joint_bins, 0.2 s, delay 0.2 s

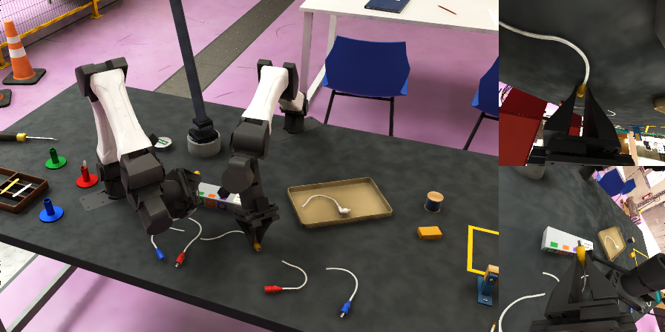R joints -3 9 120 69 32 9, 267 -162 972, -12 86 -50, 44 50 75, 13. L joints 50 53 53 51 109 41, 434 -102 870, 49 -8 -87, 10 99 -3, 17. Camera 1115 -555 1680, -68 44 -59, 54 84 0

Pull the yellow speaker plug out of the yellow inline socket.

133 115 147 120 128 144 9 128 128 128 128 128 128 94
